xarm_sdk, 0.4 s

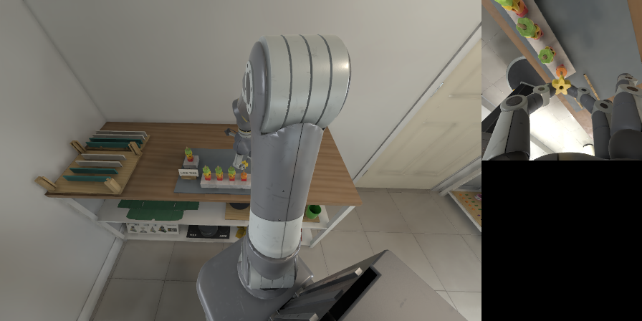R 430 -189 171, -1 0 -100, 33 -94 -1, 16, tips 0 -22 175, 30 108 171, 0 17 178, -30 96 175. Base. Head -33 49. Camera 5 114 788, 55 -36 -75, -55 -84 0
arm.set_servo_cartesian([429.7, -188.5, 171.4, -179.7, 0.4, 19.3])
arm.set_gripper_position(90)
arm.move_thumb(0.0, -21.9, 175.2)
arm.move_index(30.3, 107.6, 170.6)
arm.move_middle(0.0, 17.4, 177.6)
arm.move_ring(-30.3, 95.6, 175.2)
base.move(0.0, 0.0, 0.0)
head.move(-33.1, 48.9)

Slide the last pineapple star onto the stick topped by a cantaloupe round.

arm.set_servo_cartesian([428.8, -188.2, 136.9, -180.0, 0.0, 19.2])
arm.set_gripper_position(7)
arm.move_thumb(0.0, -15.5, 172.7)
arm.move_index(30.3, 108.2, 169.6)
arm.move_middle(0.0, 7.6, 173.4)
arm.move_ring(-30.3, 95.2, 175.4)
head.move(-33.0, 48.9)
